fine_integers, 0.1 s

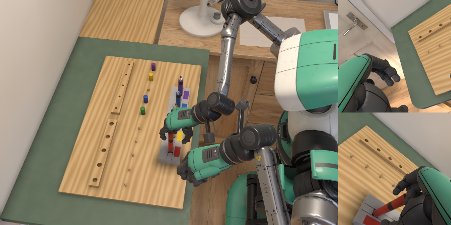R 472 57 124, 11 0 -99, 99 1 11, 31, tips 15 15 124, 15 78 126, 6 44 71, -10 40 66, -21 39 60. L 378 248 280, 0 -1 -100, -99 -15 0, 42, tips 15 -18 124, 23 -75 125, 6 -75 125, -10 -40 66, -21 -39 59. Base. Camera 387 698 1121, 9 -59 -80, -99 -15 0
47157,5688,12429,21598,21716,1199,3103,1492,1532,12441,1489,7827,12565,611,4443,7116,-970,4023,6588,-2149,3880,5956,37813,24837,27978,23721,-20455,73,4182,1513,-1807,12426,2341,-7479,12545,627,-7499,12516,-1026,-4024,6632,-2129,-3948,5910,0,0,0

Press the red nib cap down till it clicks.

47045,5485,11293,21761,21918,844,2515,1493,1932,12441,1489,7427,12565,611,4343,7416,-976,4027,6591,-2129,3876,5961,38071,24848,27948,23710,-20447,52,4180,1523,-1729,12388,2339,-7486,12544,624,-7505,12512,-1029,-4029,6644,-2097,-3951,5911,-3,-5,2
